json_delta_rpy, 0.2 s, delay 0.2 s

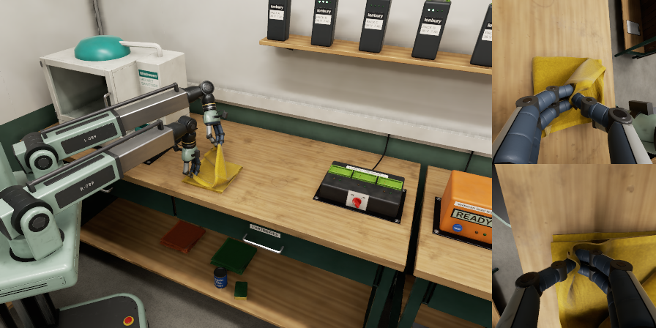R 589 184 929, 0 0 -100, 69 73 0, 0, tips 0 -5 141, 12 10 144, -12 10 144. L 716 227 1037, 3 -51 -86, -73 -60 33, 0, tips 0 5 141, 12 -9 144, -12 -9 144. Camera 383 -1127 1821, 28 80 -54, 95 -32 0

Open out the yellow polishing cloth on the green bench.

{"right": {"position": {"x": -2.5, "y": -2.8, "z": 15.9}}}
